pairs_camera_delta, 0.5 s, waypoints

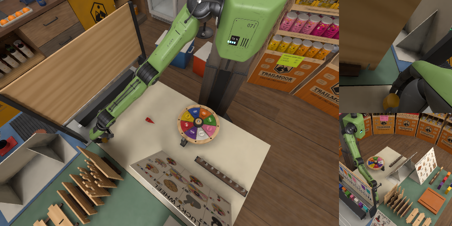R -380 153 872, 6 46 89, -96 27 -8, 24, tips 15 24 125, 23 64 126, 6 63 126, -10 40 61. Base. Camera 849, -6 -46 -89

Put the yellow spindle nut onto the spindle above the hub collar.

position x=+56 y=-25 z=-17 rotation rx=+0.5 ry=-1.3 rz=+0.2 grip=-15 thumb thumb_x=+1 thumb_y=+23 thumb_z=-6 index index_x=-1 index_y=-11 index_z=-4 middle middle_x=-1 middle_y=-12 middle_z=-5 ring ring_x=+0 ring_y=+0 ring_z=-3 | base forward=+0 left=+0 turn_left=+0.0
